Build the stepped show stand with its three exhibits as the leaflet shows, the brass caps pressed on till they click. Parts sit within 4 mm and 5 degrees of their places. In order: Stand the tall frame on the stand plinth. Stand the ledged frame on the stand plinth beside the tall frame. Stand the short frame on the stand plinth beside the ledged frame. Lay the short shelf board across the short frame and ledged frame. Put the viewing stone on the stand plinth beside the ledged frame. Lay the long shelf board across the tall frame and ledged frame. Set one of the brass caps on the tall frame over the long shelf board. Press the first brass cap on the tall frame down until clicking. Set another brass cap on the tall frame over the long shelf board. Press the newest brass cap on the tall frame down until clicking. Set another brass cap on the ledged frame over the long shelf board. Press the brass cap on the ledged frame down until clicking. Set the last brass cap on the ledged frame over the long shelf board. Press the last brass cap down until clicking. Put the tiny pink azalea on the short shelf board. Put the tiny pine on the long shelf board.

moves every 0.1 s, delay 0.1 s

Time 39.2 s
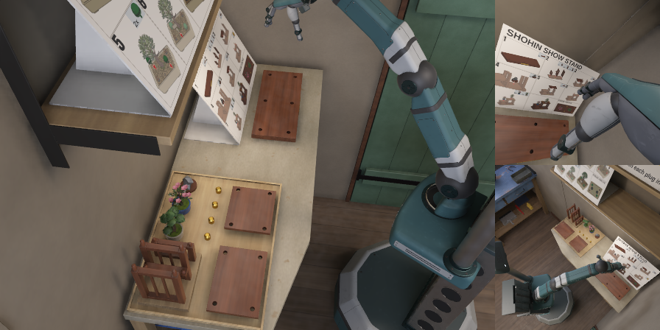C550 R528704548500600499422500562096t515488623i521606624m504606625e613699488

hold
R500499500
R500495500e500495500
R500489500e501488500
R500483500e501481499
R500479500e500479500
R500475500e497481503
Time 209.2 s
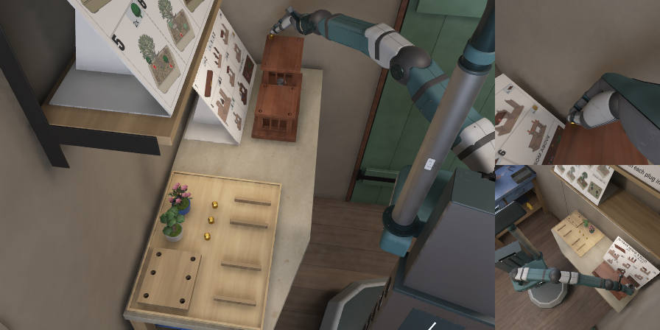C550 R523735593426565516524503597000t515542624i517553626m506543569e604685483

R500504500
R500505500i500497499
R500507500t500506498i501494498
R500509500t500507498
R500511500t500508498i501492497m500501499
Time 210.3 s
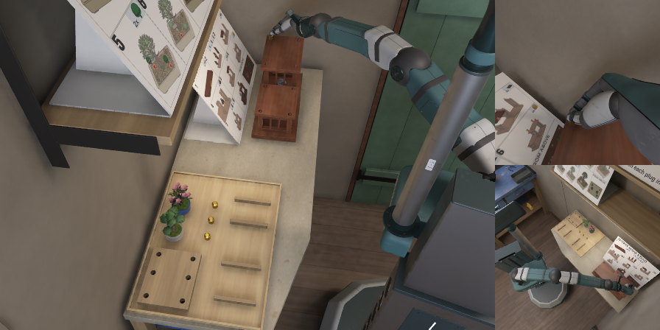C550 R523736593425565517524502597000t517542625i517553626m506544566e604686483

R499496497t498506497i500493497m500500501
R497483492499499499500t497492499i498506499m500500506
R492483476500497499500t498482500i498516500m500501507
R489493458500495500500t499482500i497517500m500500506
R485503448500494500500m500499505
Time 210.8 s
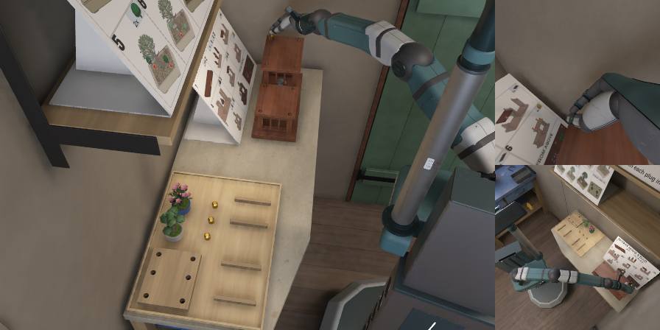C550 R522732589426566515522503598000t515536624i517558625m506544570e604679480

R484507447500494500500t500495500i499504500
R483507446500493500500
R483506445500493500500
R482507444500493499500
R482508444500492499500
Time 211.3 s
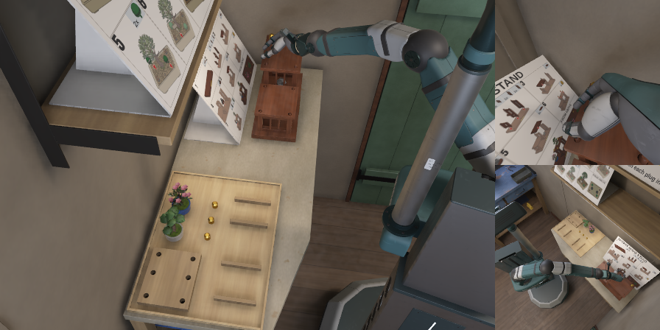C550 R515735561424565507511502599017t515524624i515570626m507543575e603663467

R482509445500492500500
R482509445500492500500
R482511445499492500500
R482513445499492500500
R482515446500492500500
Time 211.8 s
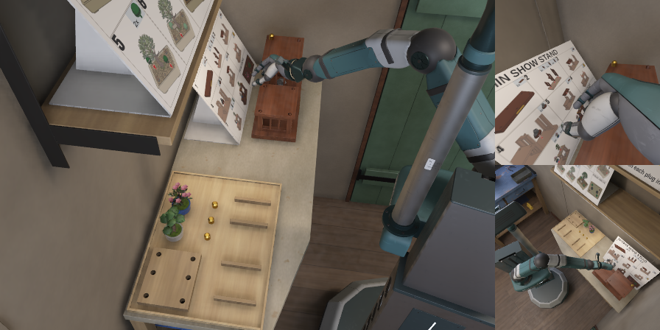C550 R507740533424565497498502600017t515524624i515570626m507543575e601655457

R483516447500491500500
R483518447500491500500
R483520447500491500500
R483523448500491500500
R484524449500491500500
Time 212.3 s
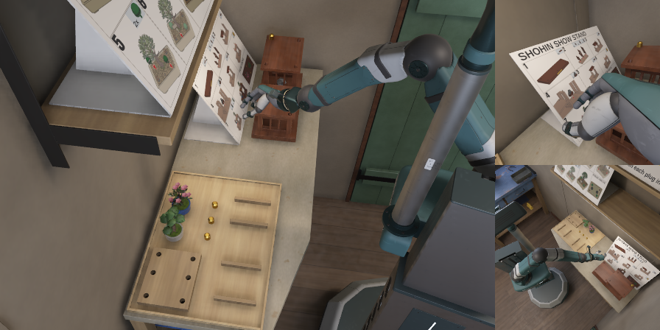C550 R499749505426565486483501598017t515524624i515570626m507543575e596654449

R484525449500492501500
R484525449500492501500
R484525449500491500500
R484525449500491500500
R484525450500491500500
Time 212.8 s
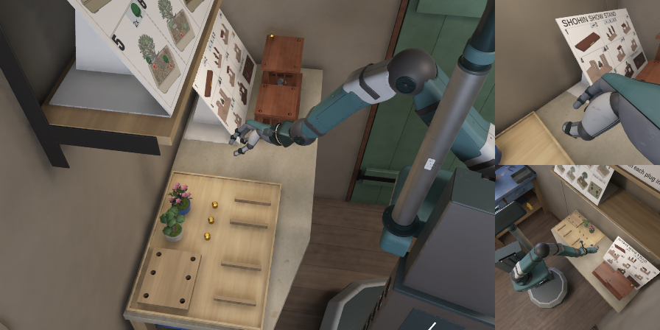C550 R491762479428565475468501595017t515524624i515570626m507543575e588659443

R485525450500491500500
R486524452500492500500
R487522456500492501500
R489517465500494501500
R492512475500496500500
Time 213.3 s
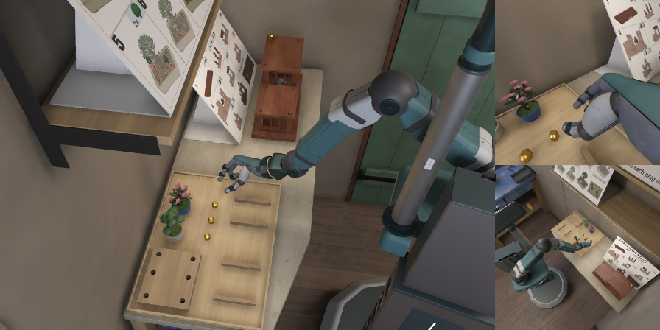C550 R484774454433565465454500589017t515524624i515570626m507543575e578667435

R496506487
R499501494500499500500
hold
hold
hold
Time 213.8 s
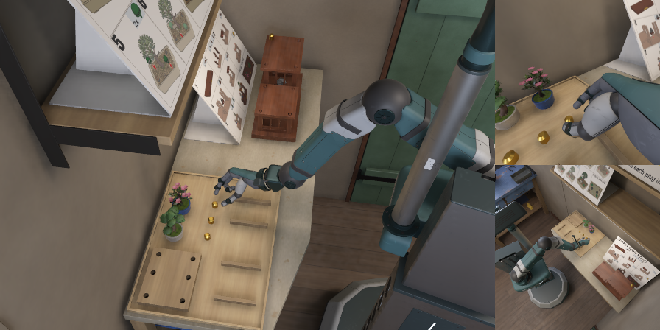C550 R482777447434565462450500586017t515524624i515570626m507543575e576669433

hold
R497507500
R493514499
R491517499
R491515499500499500500
R495509499
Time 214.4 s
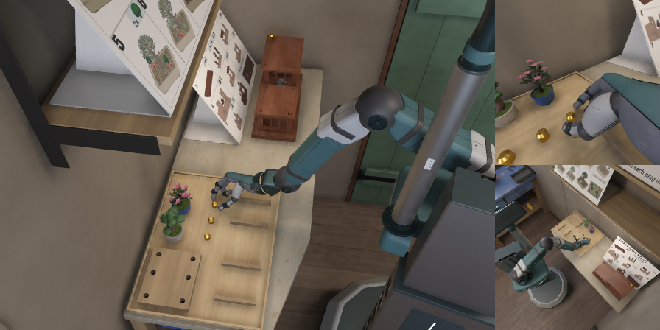C550 R479783447435565461449501586017t515524624i515570626m507543575e573674433

hold
hold
hold
Rt500505500i500494500
hold
Ri500494500
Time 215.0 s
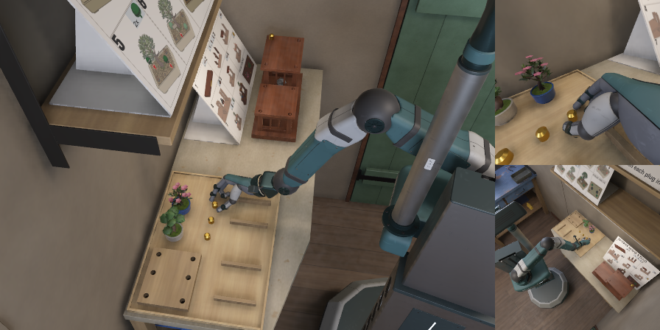C550 R479784447435565461449501586012t515527624i515565626m507543575e572676433

Rt500504500i500494500
Ri500494500
Rt500503500i501494499
Rt500499500i500497499
Rt500505499i501494498m500500499
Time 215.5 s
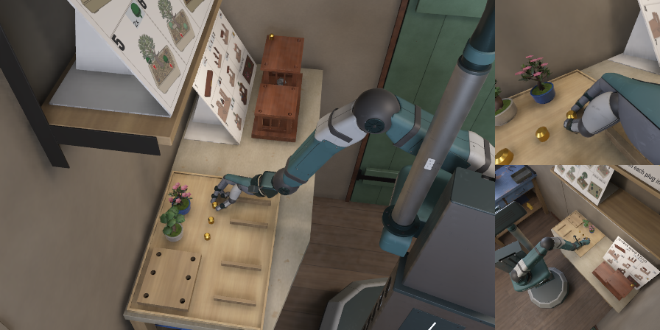C550 R479784447435565461449500586007t515530624i516560626m507543575e572676433

Rt501511497i502490497m500500497
Rt501514496i502488496
Rm500500497
Ri502487496m500500497
Rm500500497
